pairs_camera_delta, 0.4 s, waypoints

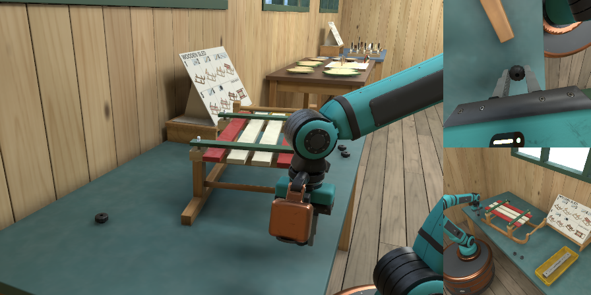R 166 186 797, 0 95 33, 92 13 -37, 30. Camera 482, 0 -95 -33

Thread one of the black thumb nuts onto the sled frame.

position x=+1 y=-41 z=-13 rotation rx=+0.0 ry=+0.0 rz=+0.1 grip=-30
